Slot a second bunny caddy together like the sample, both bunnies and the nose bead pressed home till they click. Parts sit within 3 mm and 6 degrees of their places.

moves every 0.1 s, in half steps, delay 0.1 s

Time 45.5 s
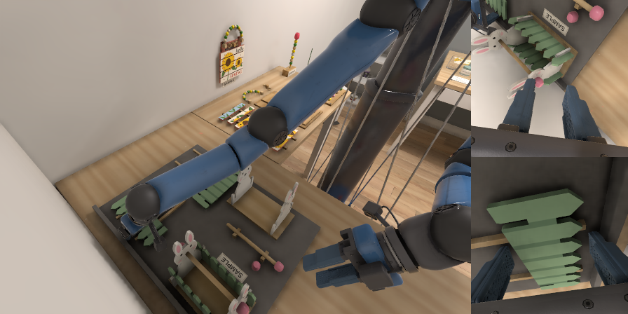C545 R438658333468591528435500424093e523583357 L541614287429570499564565460035e642592338

hold
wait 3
R499498502
hold
R500498500499500502500
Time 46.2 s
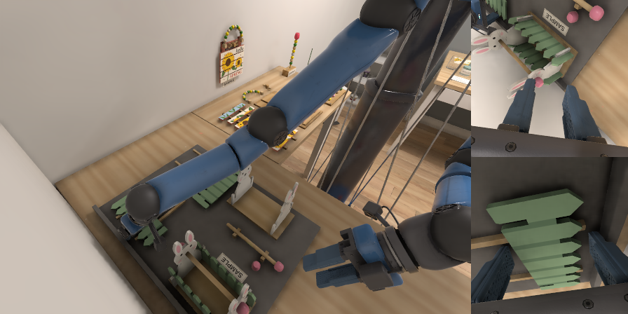C545 R438658333468591528435500424093e523583357 L541614287429570499564565460035e642592338

hold
R502500501
R500498500500500500460
R500500500500500500460
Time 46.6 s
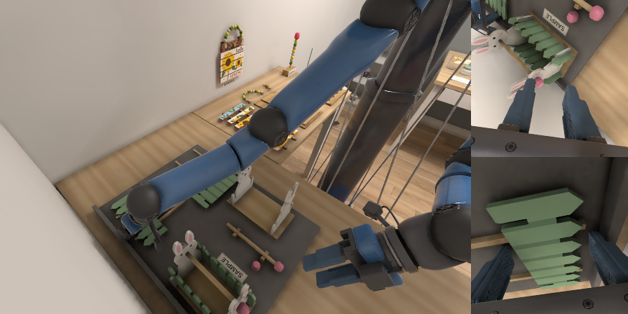C545 R438658333467590527435500424093e523584357 L541614287429570499564565460035e642592338

R500498500500500500460
hold
hold
R500500500500500500460
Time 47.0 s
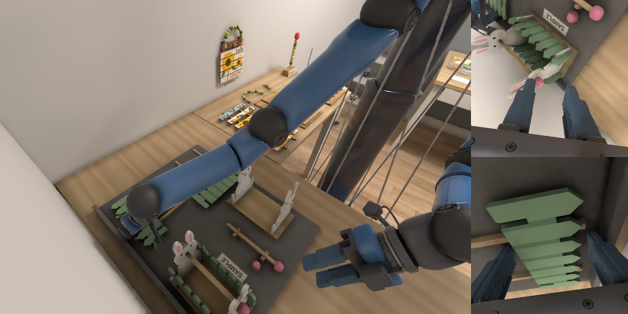C545 R438658333467590527435500424075e523584357 L541614287429570499564565460035e642592338

R500500500500500500490
R500500500500500500490
R500500500498500499490 L502498501
R502496501 L508492501
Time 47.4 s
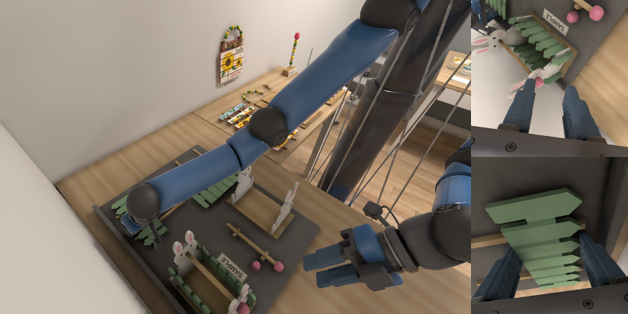C545 R438658333467591527435500424072e523583357 L541614287429570499564565460035e642592338

R502488501 L515484500
R501468498 L528472501
R501448492499500502500 L539462501
R507422479495500502500 L536466502
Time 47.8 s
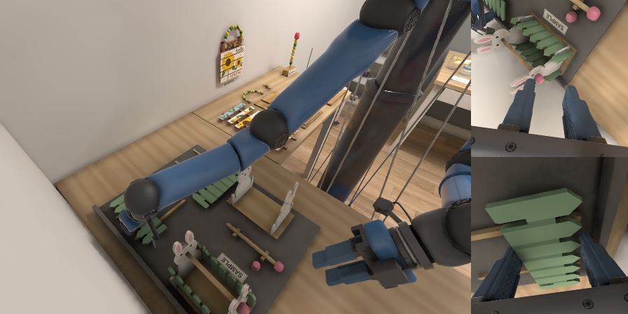C545 R438652332467591526435499424072e525586358 L547609287429570499564565460035e645594338

R513400469490500504500 L525476502498500499500
R523394462484494506500 L513488501
R534396460480486507500
R549400462476480505500
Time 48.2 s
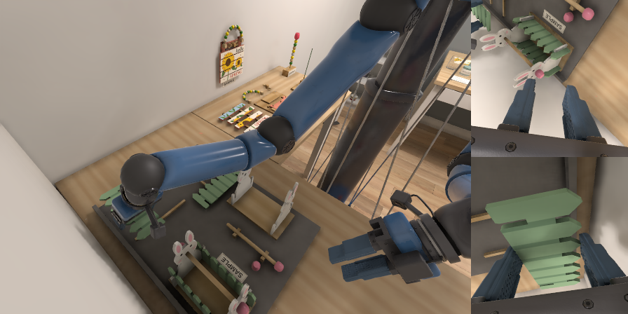C545 R443630324462592514439487422072e531593359 L550606287429570498565564459035e646595338

R563404464474476506500 L500498500
R577412467473474508500
R588422472475472509500
R598434478475468507500
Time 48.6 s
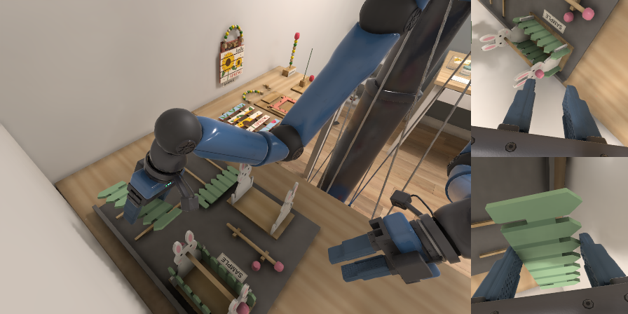C545 R459610317456589488457467416072e540601363 L550606287429570498565564459035e646595338

R607446482475466507500
R614460487477464508500
R617472491479462509500
R620482494480460507500
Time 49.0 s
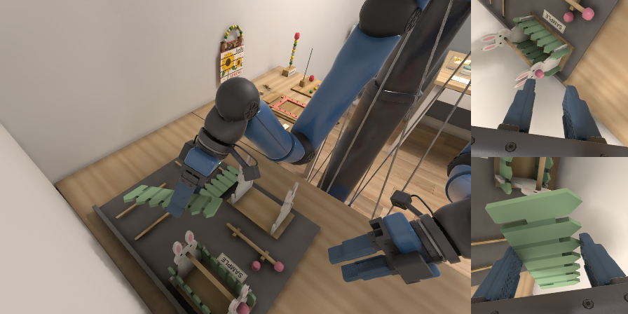C545 R484601314458582461483451415072e553611370 L550606287429570498565564459035e646595338

R622492495481458505500
R624502494481454503500
R622512493481450503500
R619524491482448501500
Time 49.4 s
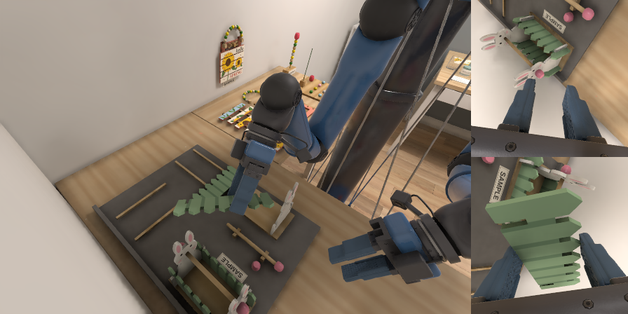C545 R511601313472573438513439422072e568618381 L550606287429570498565564459035e646595338

R614532487483444499500
R604542481484440496500
R589550474485436494500
R562552465487436490500
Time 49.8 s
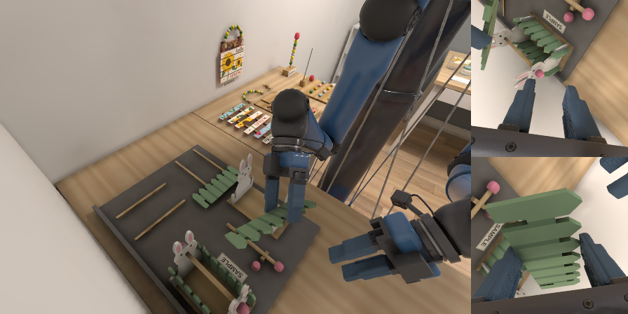C545 R533609309504565425543430442072e580621391 L550605287429570498565564459035e646595338

R535548458488440488500
R512536462491456490500
R497522471497474492500
R496510483500488496500
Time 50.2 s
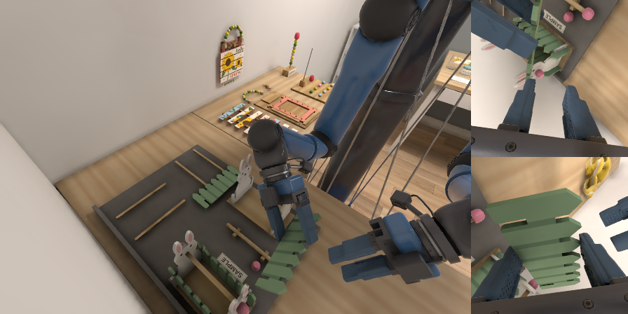C545 R537617301535559427553424463072e574620386 L550606287429570498565564459035e646595338

hold
hold
hold
hold
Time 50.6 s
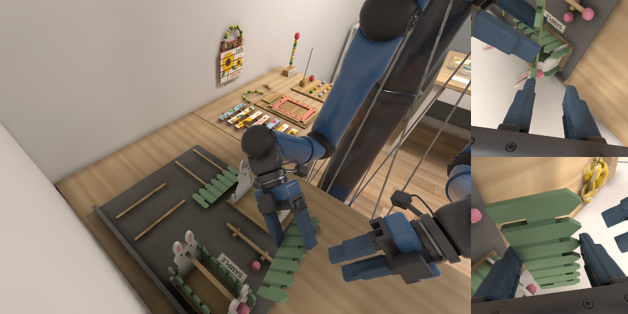C545 R537617301536559428554424464072e573620386 L550605287429570498565564459035e646595338

R498494499e502494501 L498494499e500494500
R500480500e502480501 L500480500e500480500
R500464500e500466500 L500464500e500466500
R501452503e498460499 L502452501e498458499
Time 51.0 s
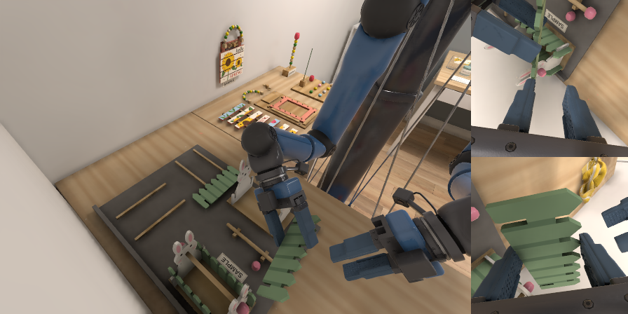C545 R537613301536559428553424464072e573616385 L550601287429570498565564459035e646591338

R501446503e496458498 L502446501e497456497
R500454500e498460499 L500452500e498458499
R500462500e502460501 L500462500e500460500
R500460500e502460501 L500462500e502460501
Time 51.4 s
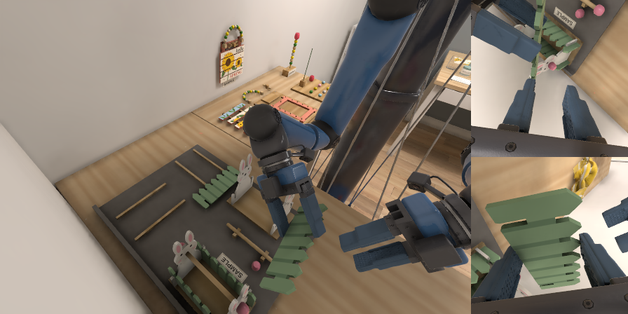C545 R537603301536559428554424464072e572606385 L550591287429570498565564459035e646582337

R500458500e500458500 L500458500e500460500
R500460500e502460501 L501458503e500460500
R500468500e505460504 L501466503e501462503
R500480500e507468505 L500480500e503470503
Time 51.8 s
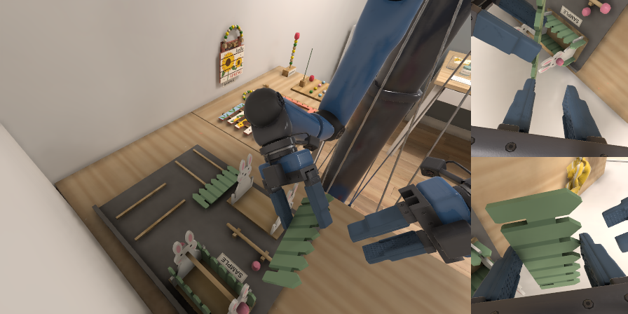C545 R537595301536559428554424464072e573597385 L550582287429570498565564459035e646573338

hold
hold
R500498500
hold
